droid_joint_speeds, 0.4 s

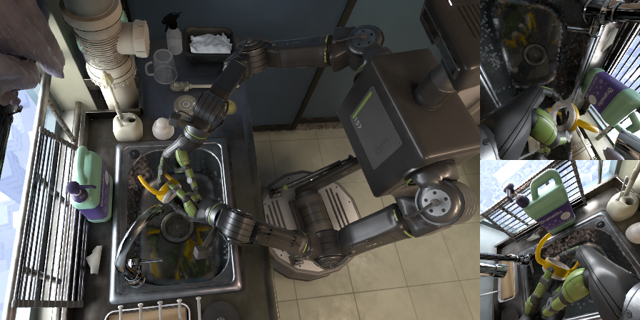R joints 62 28 -56 93 -126 70 -62, 591 -23 160, 14 84 -53, 68 -47 -56, 96, tips 15 -13 123, 24 105 125, 6 111 125, -10 41 66, -21 39 59. L joints 32 2 -17 92 40 -71 147, 609 -14 141, 58 -81 7, -10 1 99, 58, tips 15 -13 124, 24 -86 125, 6 -85 125, -10 -42 56, -22 -41 51. Torso joints 394. Base. Camera 604 323 1015, -20 -40 -89, -96 26 10

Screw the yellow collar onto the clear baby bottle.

[0.05, 0.30, 0.11, 0.16, 0.22, 0.10, -0.12, 0.00, 0.000, 0.000, 0.000, 0.000, 0.000, 0.000, 0.003, -0.020, 0.003, 0.000, 0.000, 0.000, 0.000, 0.000, 0.000, 0.00, 0.00, 0.00, 0.00, 0.00, 0.00, 0.00, 0.55, 0.000, 0.000, 0.000, 0.000, 0.000, 0.000, 0.000, 0.000, 0.000, 0.000, 0.000, 0.000, 0.000, 0.000, 0.000, 0.000, 0.000, 0.000, 0.000]
